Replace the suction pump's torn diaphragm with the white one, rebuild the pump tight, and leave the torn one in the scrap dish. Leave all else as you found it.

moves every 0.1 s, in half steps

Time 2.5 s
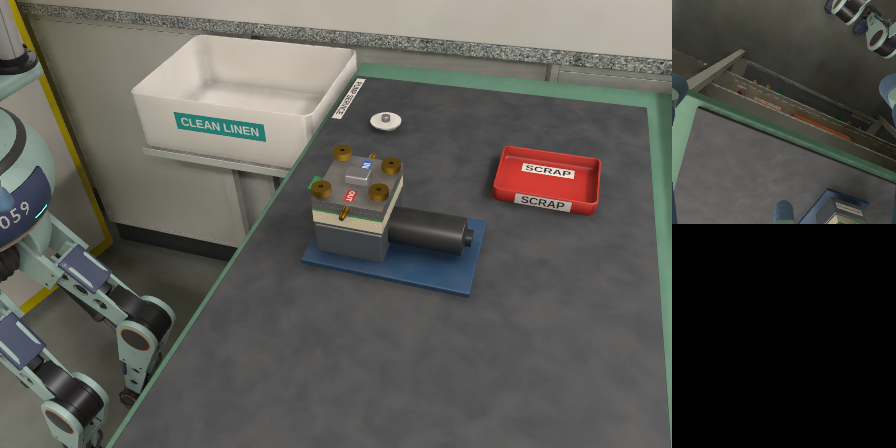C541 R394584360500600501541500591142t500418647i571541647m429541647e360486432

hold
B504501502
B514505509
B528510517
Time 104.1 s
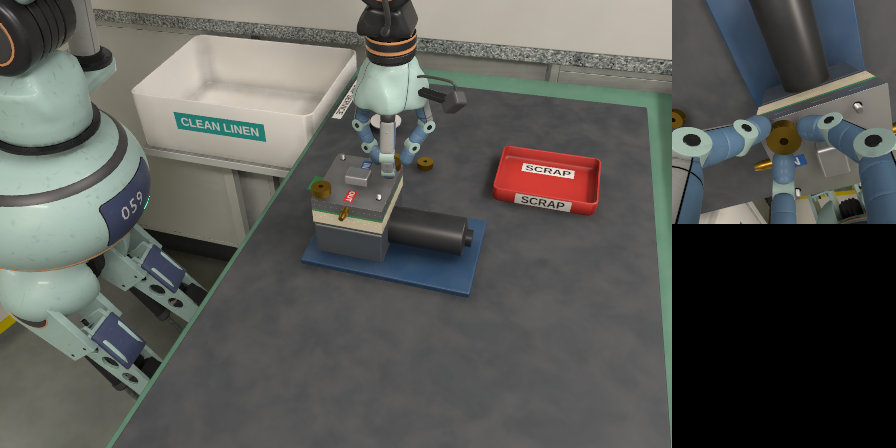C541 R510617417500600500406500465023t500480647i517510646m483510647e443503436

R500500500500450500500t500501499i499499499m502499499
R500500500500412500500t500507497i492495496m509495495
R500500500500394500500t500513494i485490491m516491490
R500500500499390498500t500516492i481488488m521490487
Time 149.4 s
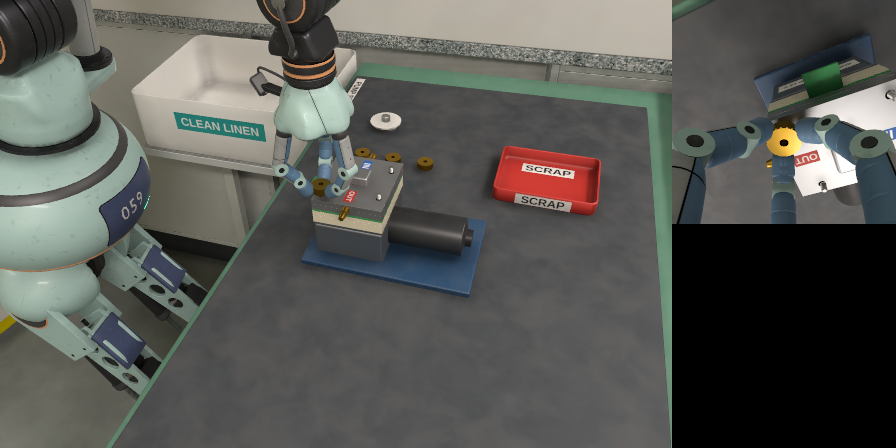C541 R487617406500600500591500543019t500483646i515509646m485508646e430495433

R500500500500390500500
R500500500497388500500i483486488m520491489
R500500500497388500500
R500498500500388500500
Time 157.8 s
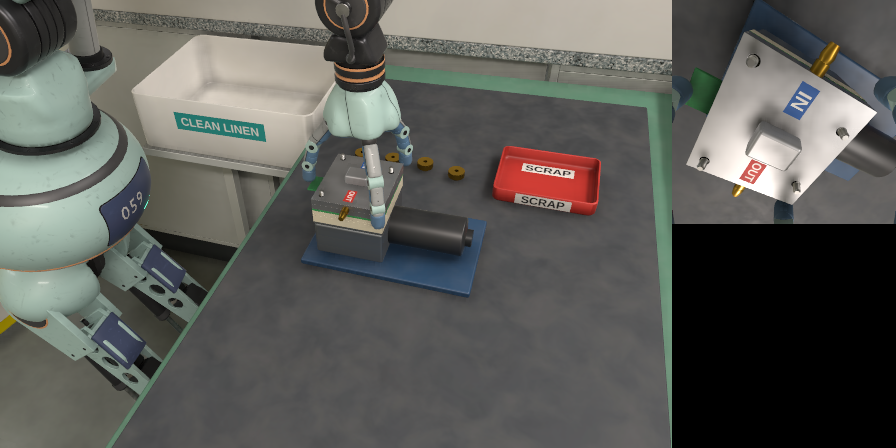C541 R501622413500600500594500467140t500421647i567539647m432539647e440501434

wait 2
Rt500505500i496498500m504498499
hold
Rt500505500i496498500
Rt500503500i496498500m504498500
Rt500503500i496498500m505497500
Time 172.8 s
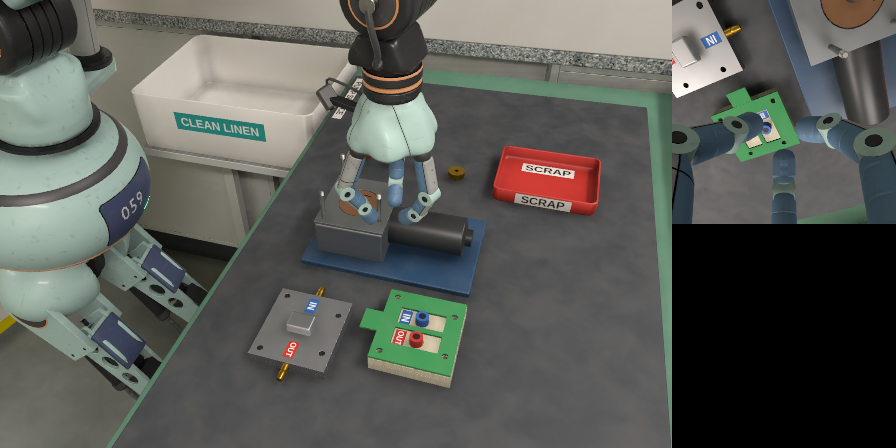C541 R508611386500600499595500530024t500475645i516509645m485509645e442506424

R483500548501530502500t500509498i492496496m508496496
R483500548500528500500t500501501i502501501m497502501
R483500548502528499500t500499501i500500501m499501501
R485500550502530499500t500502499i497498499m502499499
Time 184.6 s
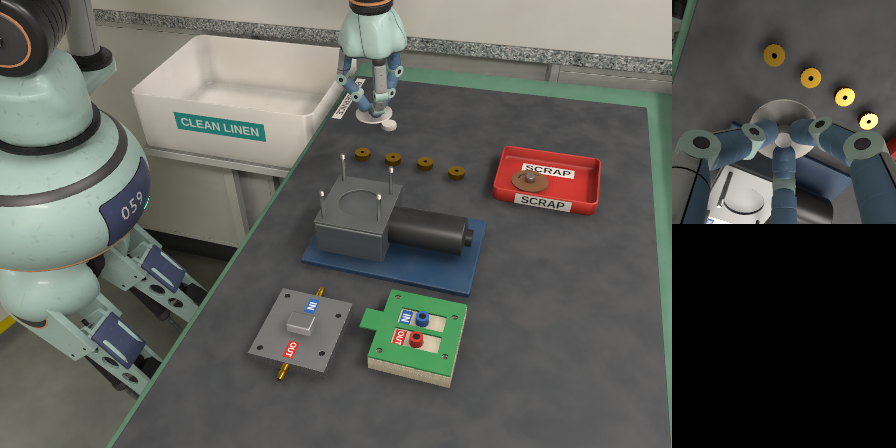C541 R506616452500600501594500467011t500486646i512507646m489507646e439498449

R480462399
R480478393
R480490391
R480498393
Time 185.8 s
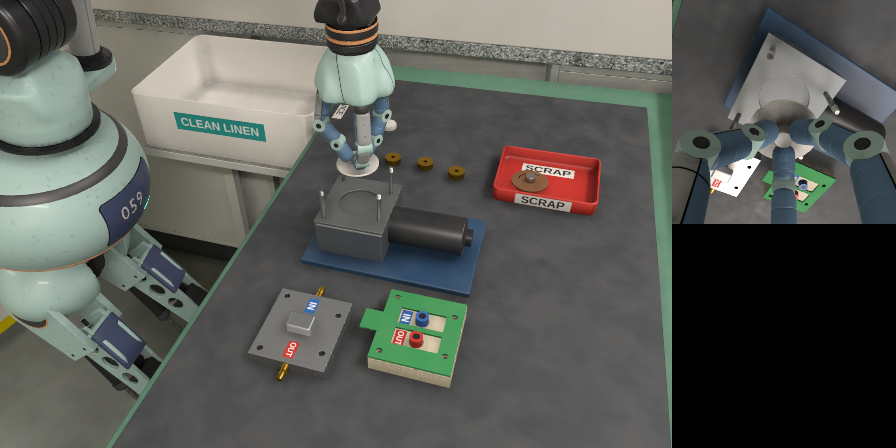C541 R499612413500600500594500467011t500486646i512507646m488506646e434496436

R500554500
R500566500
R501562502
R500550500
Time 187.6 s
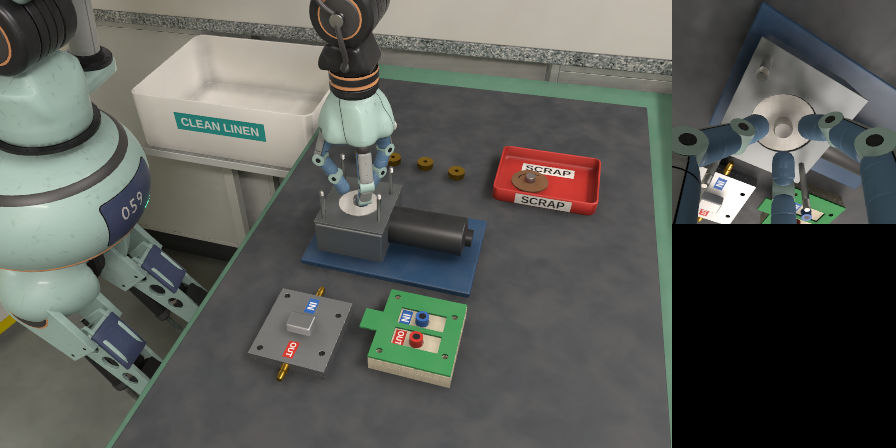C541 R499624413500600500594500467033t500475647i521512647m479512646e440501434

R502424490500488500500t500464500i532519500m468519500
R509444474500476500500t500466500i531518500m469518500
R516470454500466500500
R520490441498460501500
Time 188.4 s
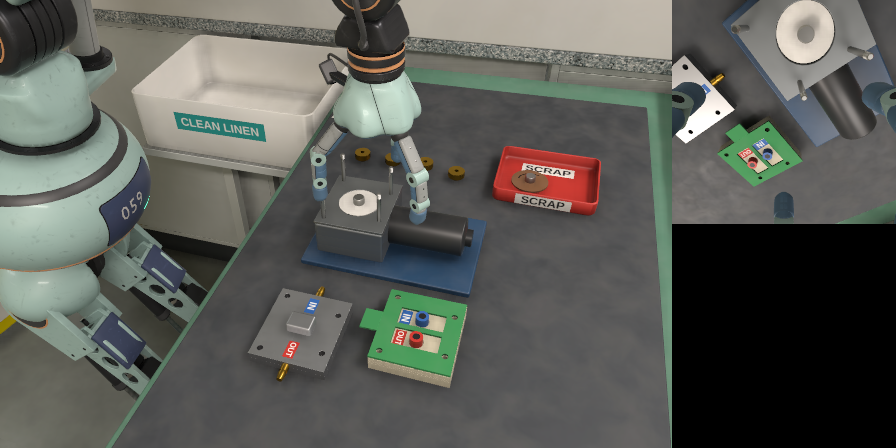C541 R505611396500600501599500510123t500430647i560535647m440535647e440503428

R519502439500460500500
R520500441498460501500
R520500441497462500500
R520502441499462498500
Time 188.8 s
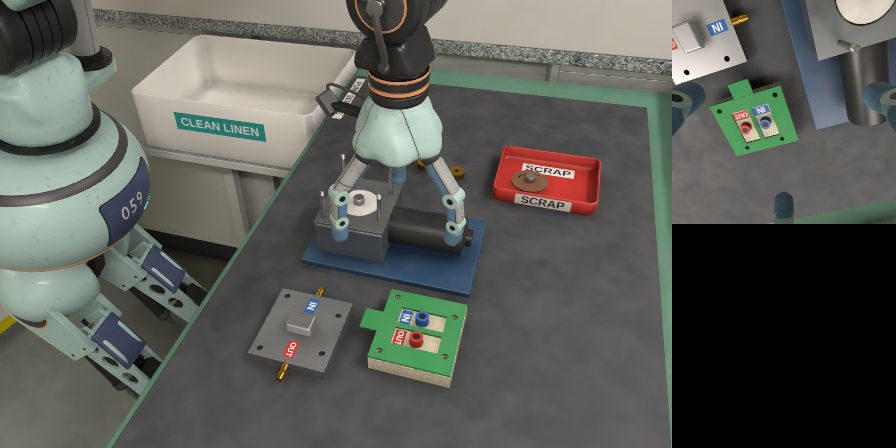C541 R510611381500600500590500543124t500430647i560535647m440535647e444509421

R520504441500460500500
R519516445500460500500
R517530452499460498500
R511544467499462498500
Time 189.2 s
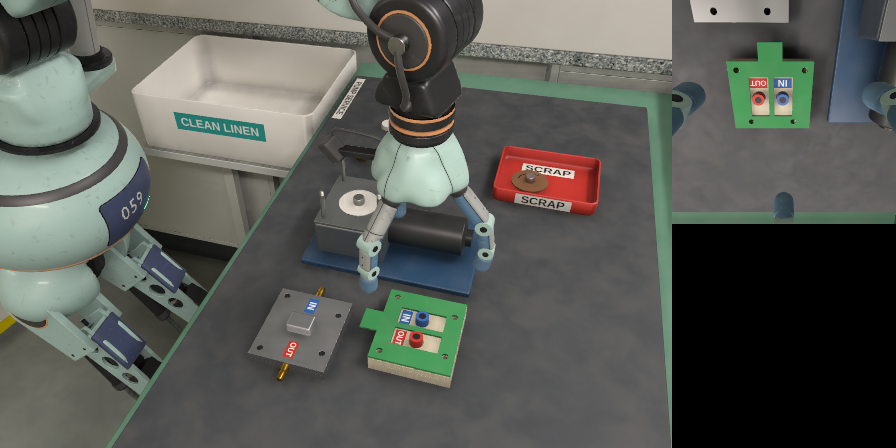C541 R514615369500600501573500568124t500430647i560535647m440535647e449517414

R506556482499462498500
R503560492499460498500
R502554496497460500500
R502546499498462501500
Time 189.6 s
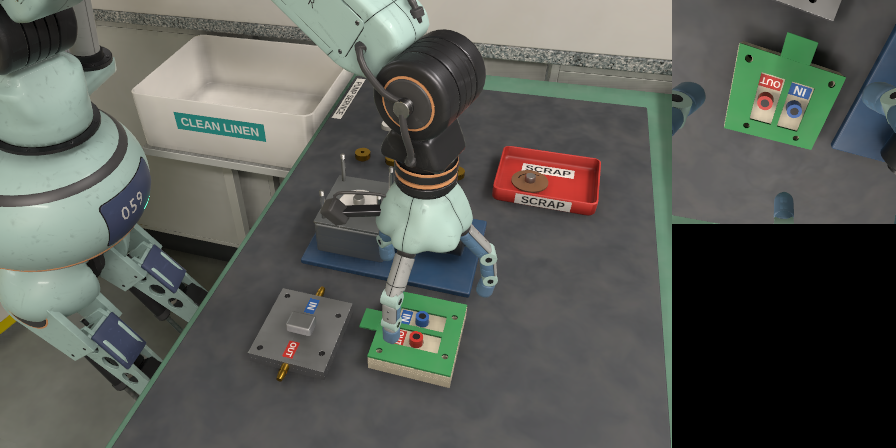C541 R515626366500600500553500585124t500430647i560535647m440535647e452523410

R500536500500464500500
R500520500500478500500
R500506500500492500500
hold
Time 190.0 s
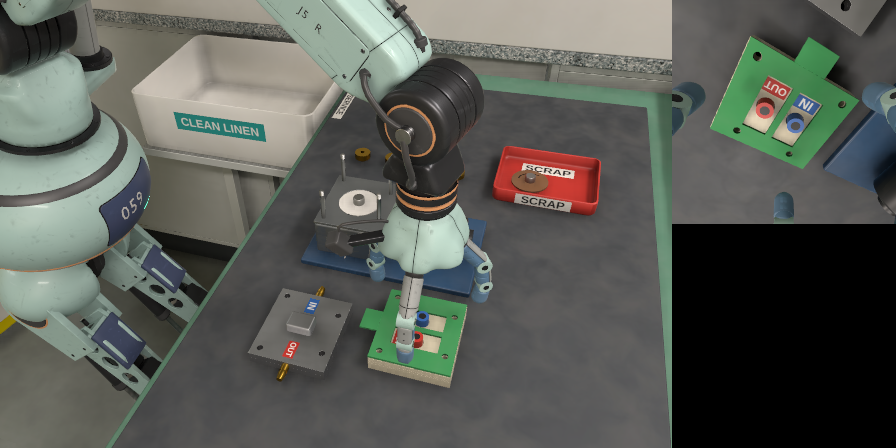C541 R515632366500600500533500594124t500430647i560535647m440535647e454526409

R500500500
R500504500
R500520500
R500538500
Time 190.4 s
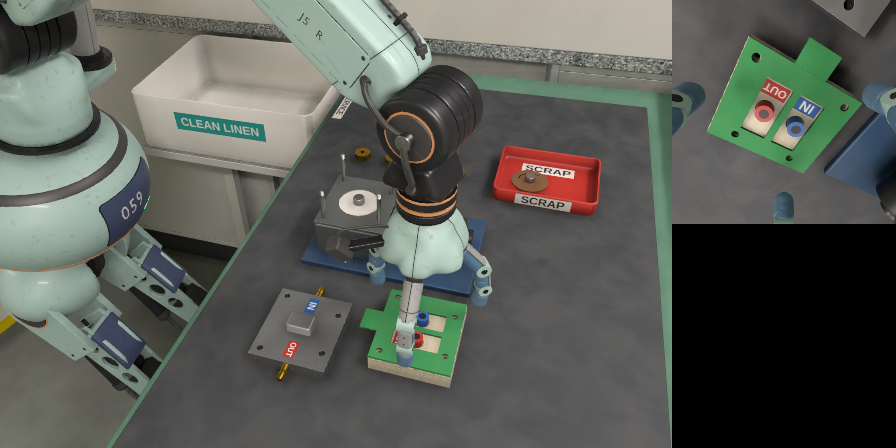C541 R515635366500600500533500594124t500430647i560535647m440535647e454527409

R500548500
R500544500
R500536500
R500522500
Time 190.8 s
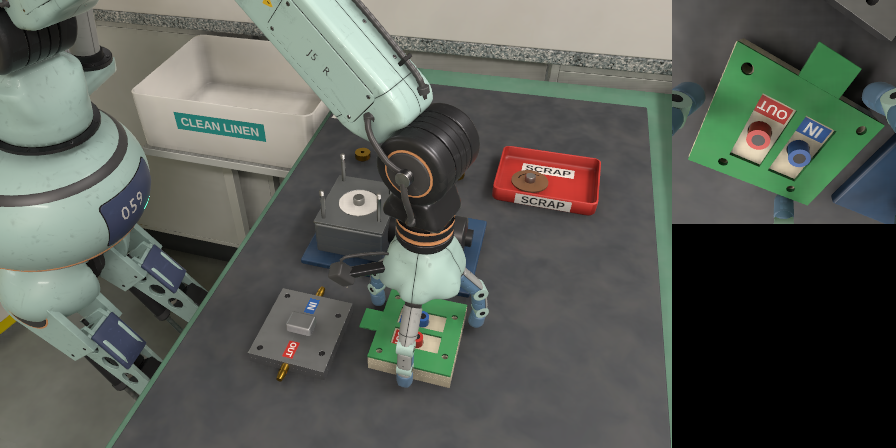C541 R515644366500600500533500594124t500430647i560535647m440535647e456532407

R500510500
R500502500
hold
R500500500
Rt500506500i496498500m504498500
hold
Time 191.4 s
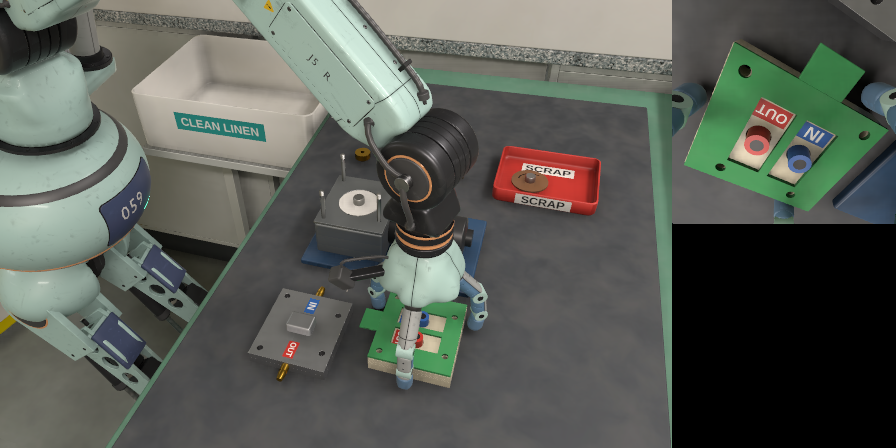C541 R515644366500600500533500594119t500433647i559534647m441534647e457533407

Rm504498500
Ri496498500m504498500
Rt500498500i496498500m504498500
Rt500496500i496498500m504497500
Ri496498500m500500501
Rt500504501i495497501m506497501
Rt500511501i489494501m512494501
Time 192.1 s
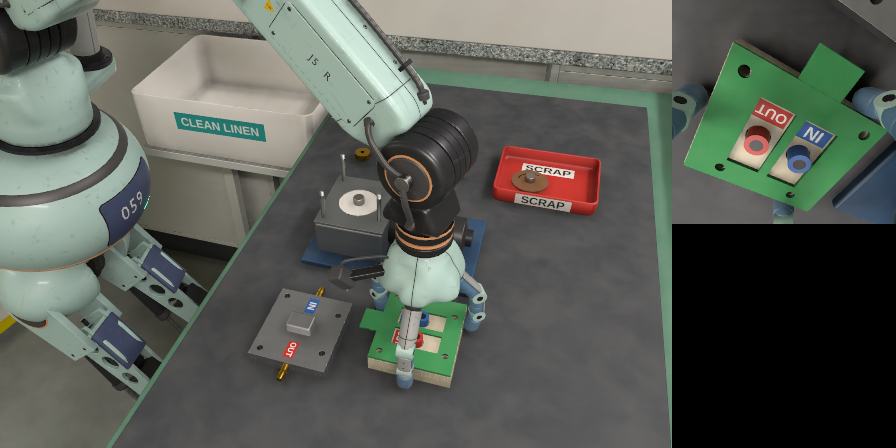C541 R515644366500600500533500594113t500433647i554531647m445532647e457533407

Rt500515500i484491500m517490500
Rt500511500m517491500
hold
R500496500
R500478500
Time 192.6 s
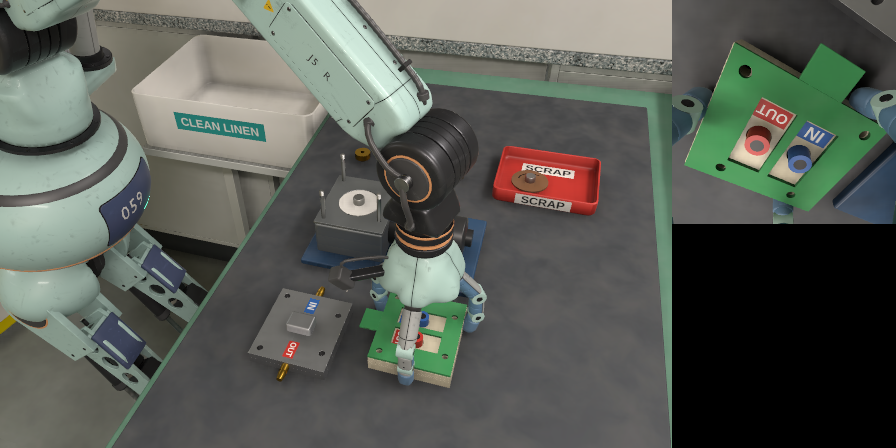C541 R515644366500600500533500594107t500437647i553530647m446530647e457533407

R500452500
R498422501
R498400504
R498390507
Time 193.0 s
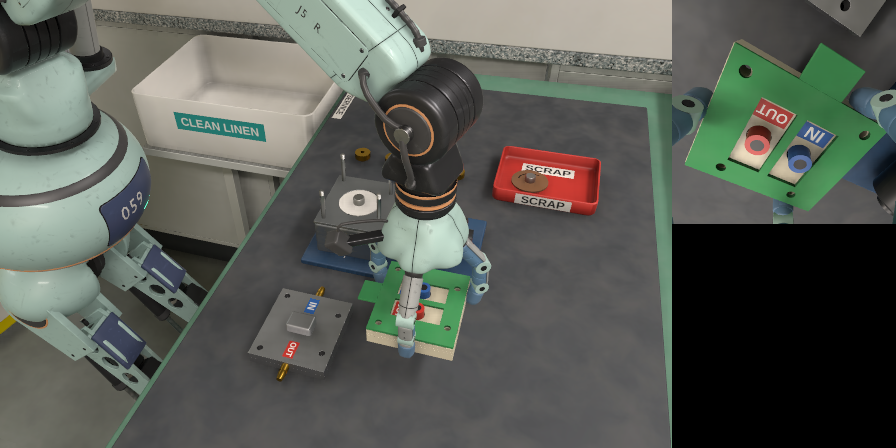C541 R515629367500600500533500594107t500437647i553530647m446530647e453524410

R495394515
R486418546i484494500m517493500
R474448577
R468474595
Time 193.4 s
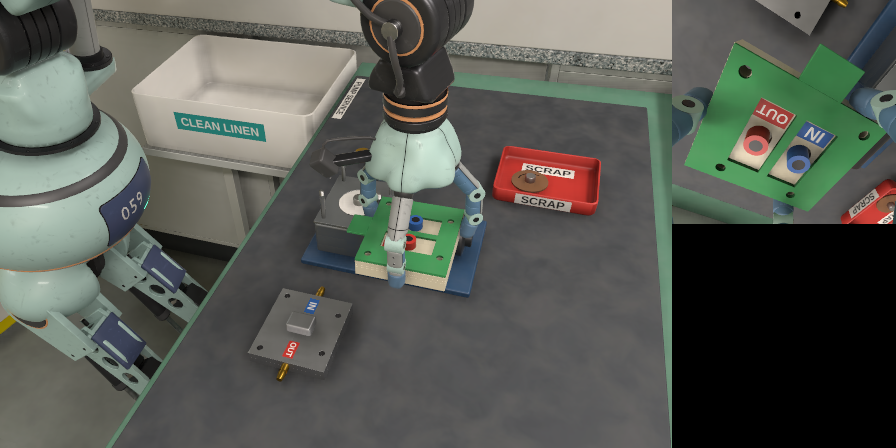C541 R512611376500600500533500594107t500437647i553530647m446530647e446511418

R466492602
R465500606
R466500605
R466500602
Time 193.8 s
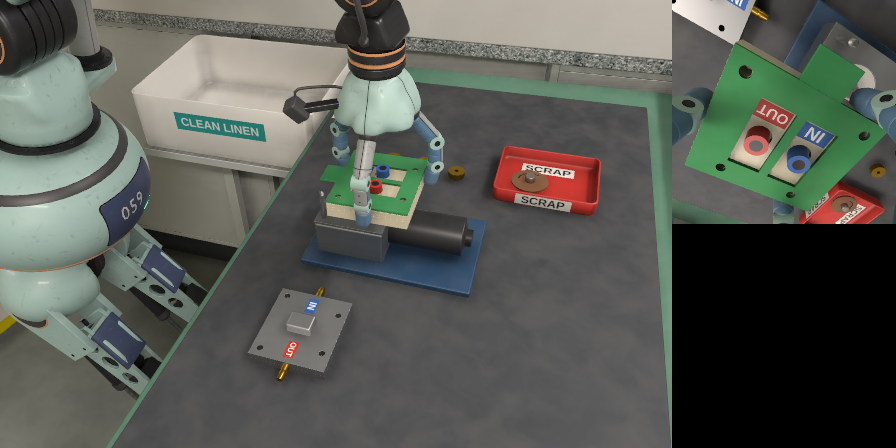C541 R504610399500600499533501594107t500438647i553530647m446530647e438501430

R470504594
R481516564
R489524533
R496518511
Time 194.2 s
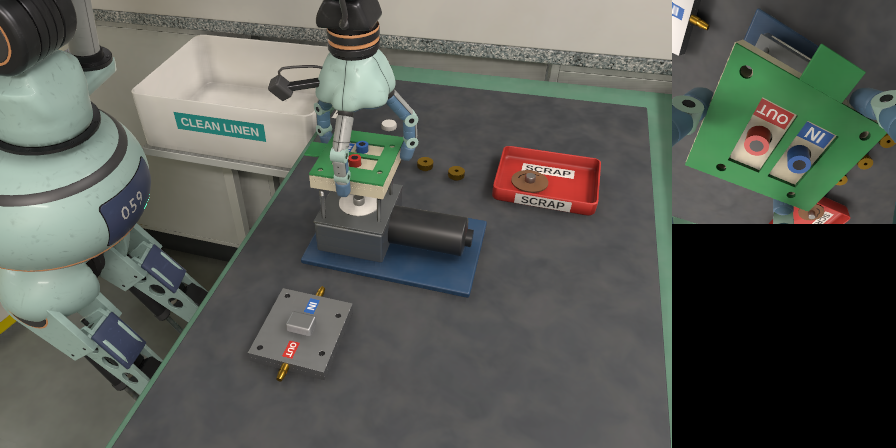C541 R499614413500600500533501594107t500438647i553530647m446530647e435497436

hold
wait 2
R500498500
hold
R498500501i483495500m518494500
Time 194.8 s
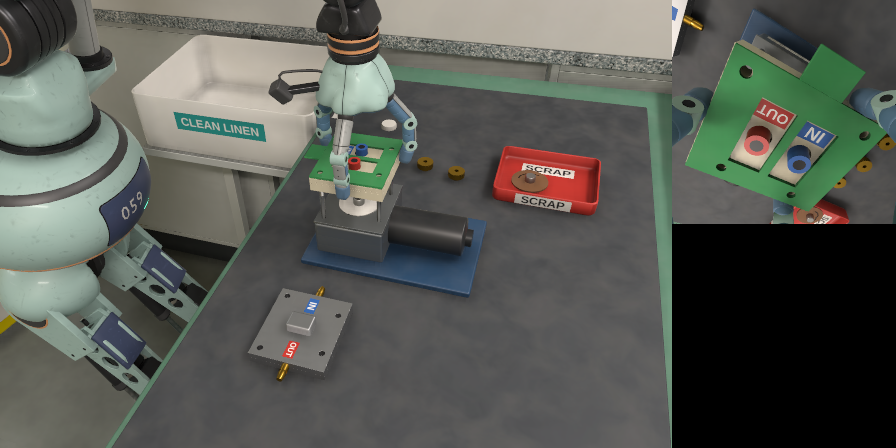C541 R499614414500600500533500594107t500438647i553530647m446530647e435497436

R498506501
R500508500
R502508499
R500508500
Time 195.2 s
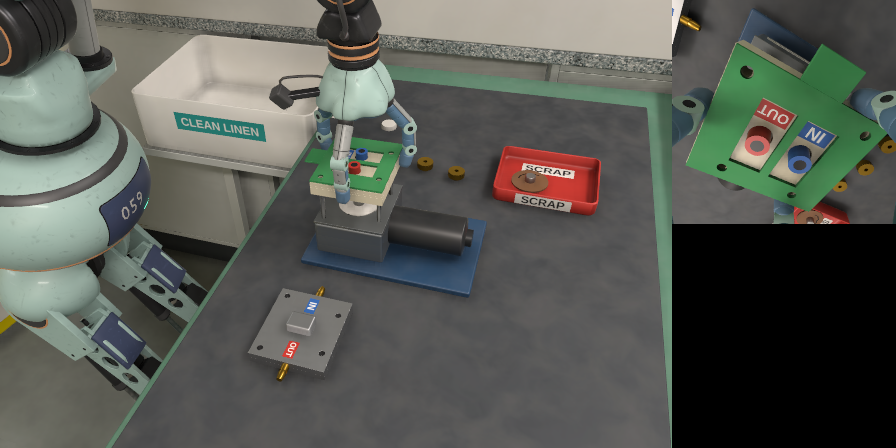C541 R499616414500600500533500594107t500438647i553531647m446531647e436498435

R500510500
R500508500
R500506500
R500506500
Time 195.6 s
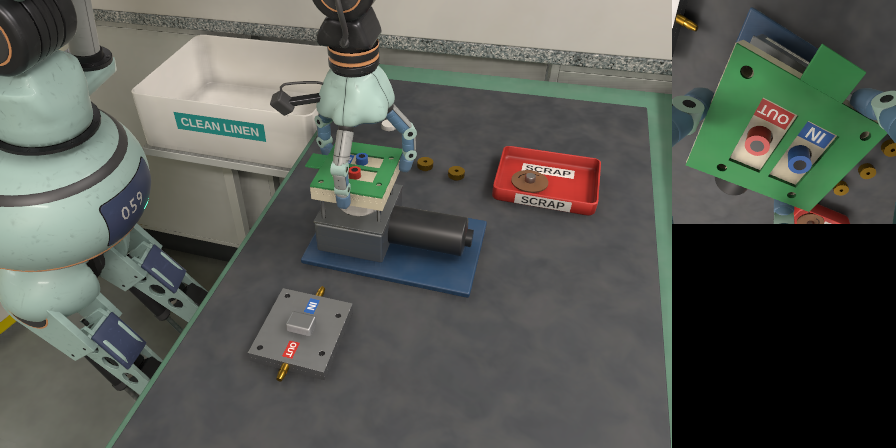C541 R499618414500600500533500594107t500438647i553531647m446531647e437499435

R500506500
R500506500
R500506500
R499506498
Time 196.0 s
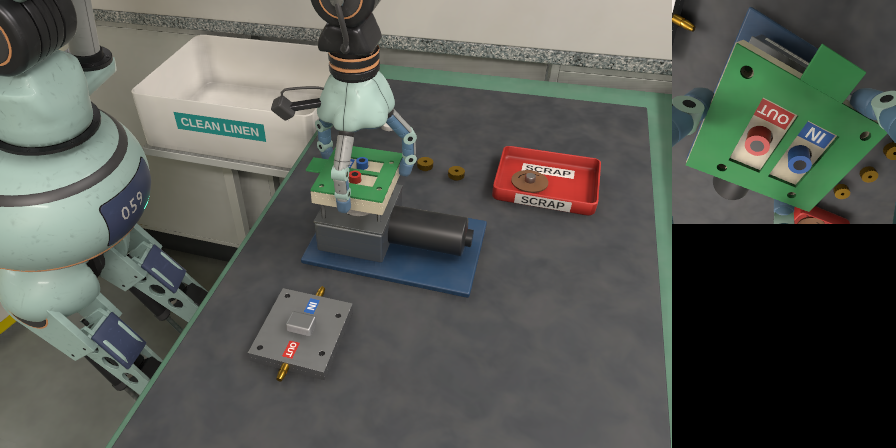C541 R499620414500600500533500594107t500438647i553531647m446531647e438499435

R499508498
R500508497
R500508497
R499508498
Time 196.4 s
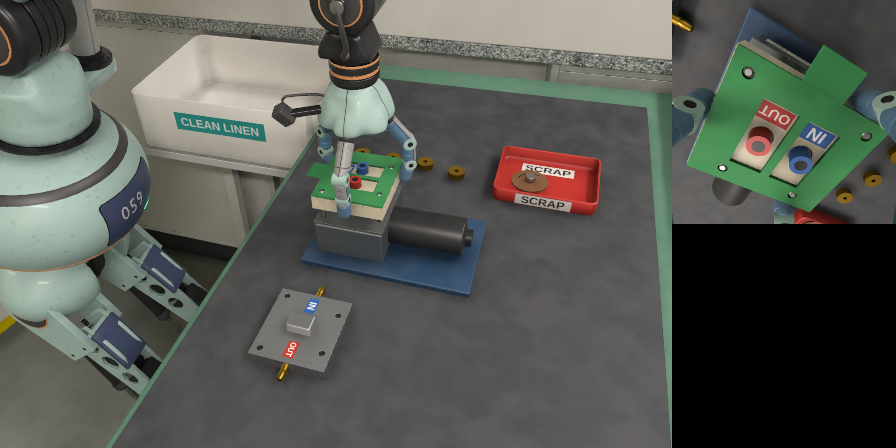C541 R499622413500600500533500594107t500439647i553531647m446531647e439500434

R500510500
R500510500
R500508500
R500508500
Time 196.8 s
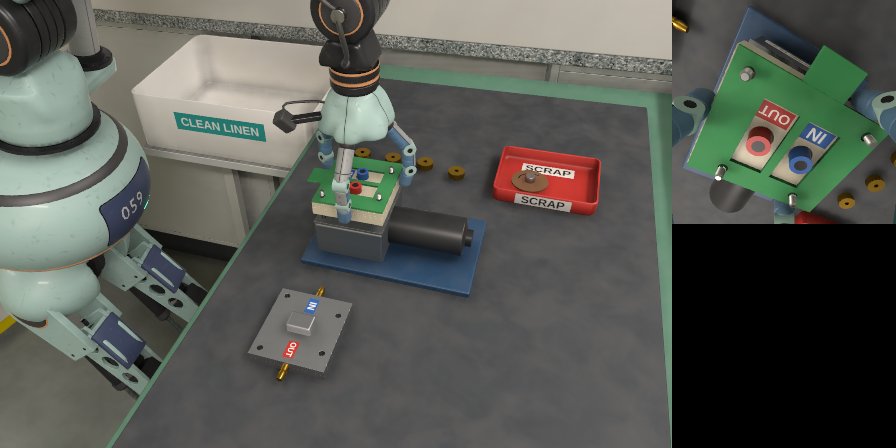C541 R499624413500600500533500594107t500439647i553531647m446531647e440501434

R500508500
R500508500
R498508501
R498508501
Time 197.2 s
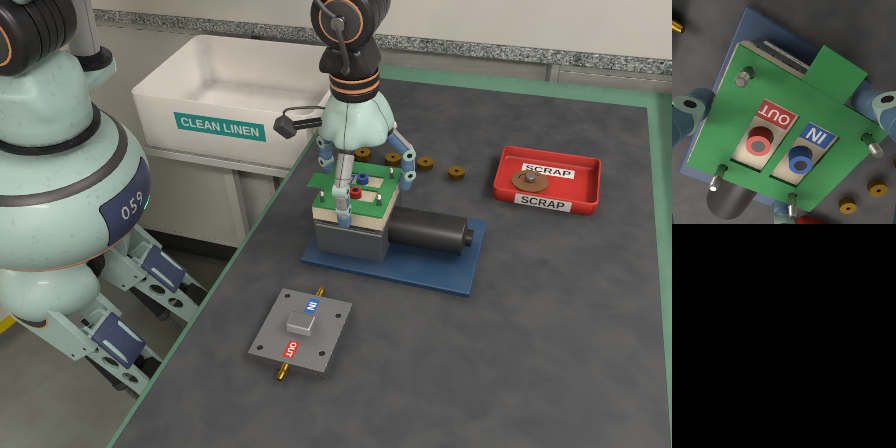C541 R499627414500600500533500594107t500439647i553531647m446531647e441502433

R500508500
R500508500t500507500i483495500m518494500
hold
R500502500
hold
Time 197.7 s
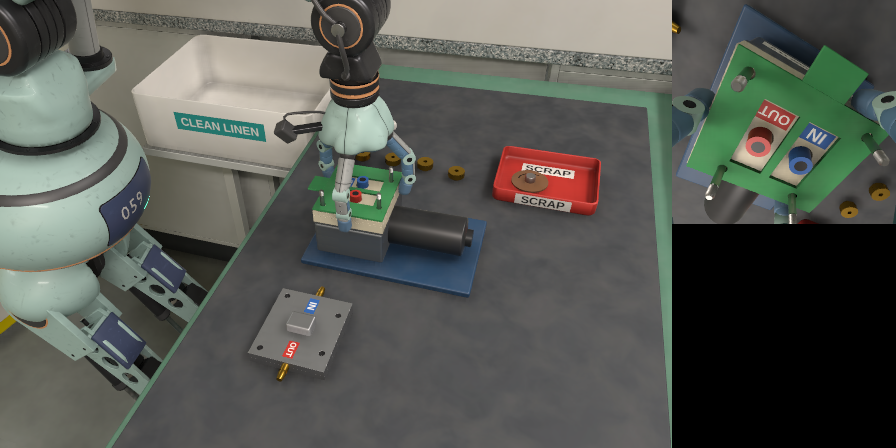C541 R499628414500600500533500594107t500439647i553531647m446532647e442503433

R500500500
hold
R500500500
hold
hold
R500498500
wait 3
Rt500506501i484494500m517494500
R500502500t500503500i492498500m508498500
Rt500499500i500501500m499500500
Rt500498500i502501500m498501500
R500498500t500496500i503502500m497502500
R500482500t500488499i510505500m490506500
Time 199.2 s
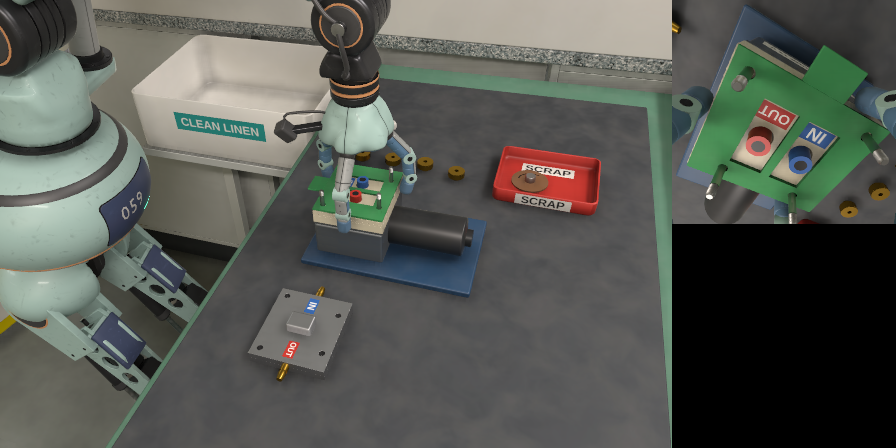C541 R499627414500600500533500594114t500435647i556533647m443533647e442503433

R499462498500504500500t500485500i514508500m487508500
R498438494500518500500t500489500i510505500m490505500
R494424487500534500500m496502500
R482440457500548500500
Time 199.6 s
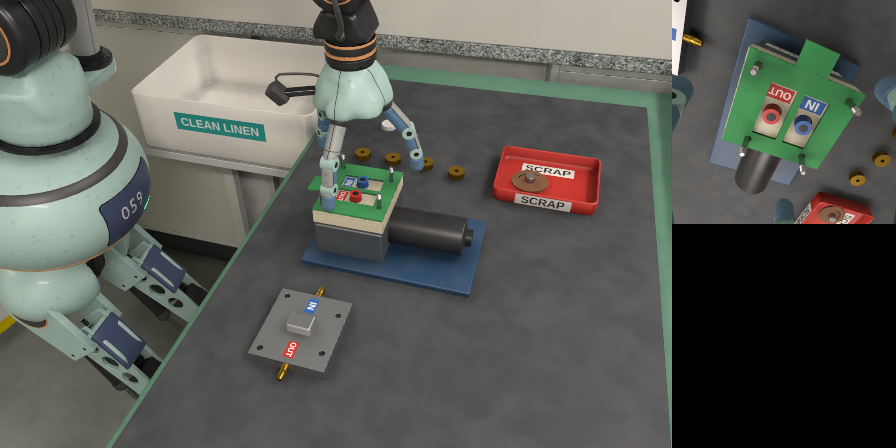C541 R498614411500600500550500587141t500422647i568539647m432540647e435498435

R472468427500556500500
R466488411500560500500
R465496406500562500500
R463500408500562500500
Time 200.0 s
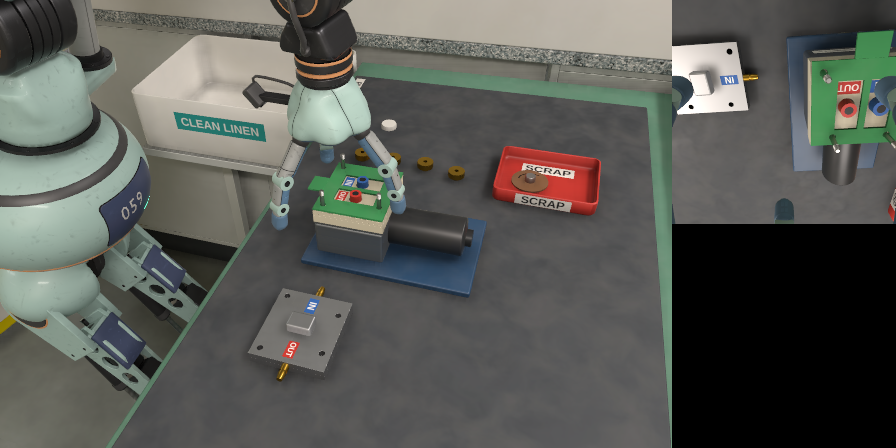C541 R492611394500600500580500560141t500422647i568539647m432540647e432497429

R463502408500562500500
R464514412500560500500
R466530416498562501500
R476558441498562501500
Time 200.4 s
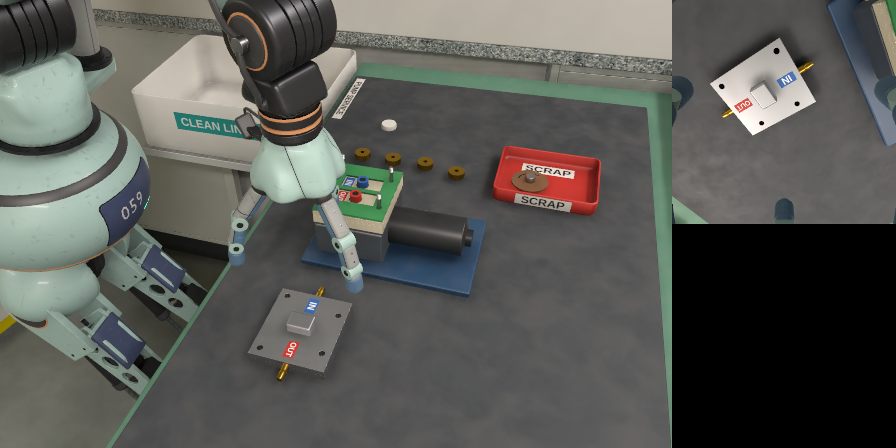C541 R483616373500600500599500511141t500422647i568539647m432540647e432500420

R487580466500560500500
R493580480500560500500
R494564487497556500500
R498538494497536500500
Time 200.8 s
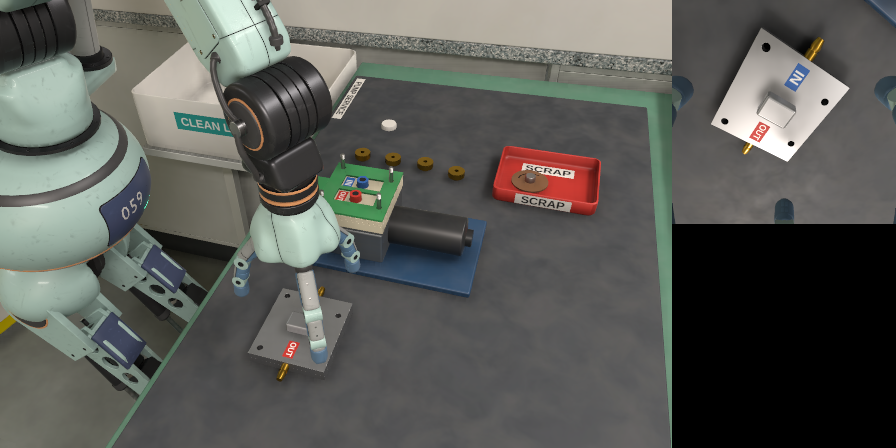C541 R482632369500600500595500468141t500422647i568539647m432540647e437507413

hold
hold
hold
R498520501
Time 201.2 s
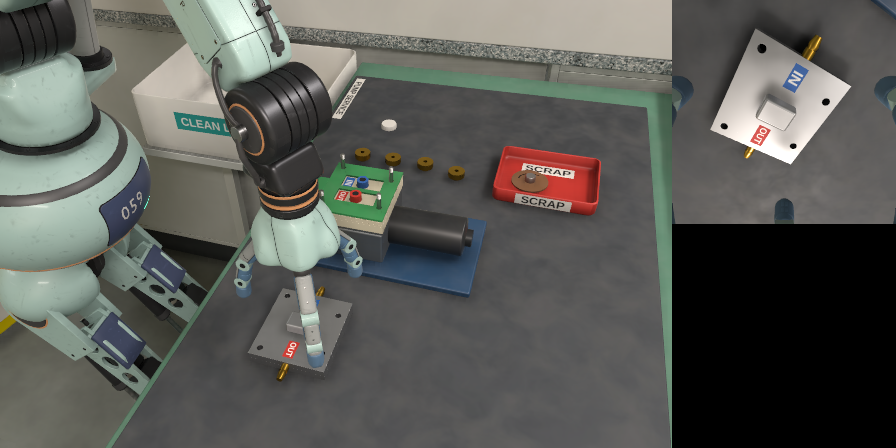C541 R482632369500600500594500467141t500422647i568539647m432540647e438508412

R498540501
R500548500
R500546500
R500534500
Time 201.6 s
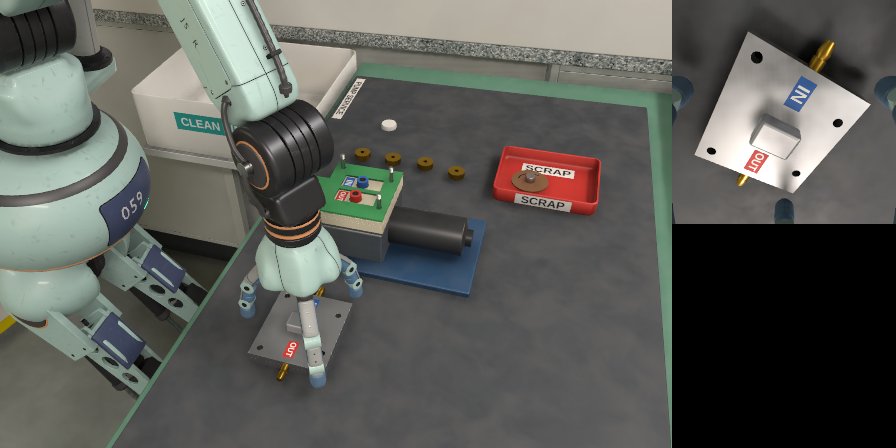C541 R481641369500600500594500467141t500422647i568539647m432540647e442513409

R500522500
R500512500
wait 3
Rt500505500i496498500m504497500
hold
Ri496498500m504498500
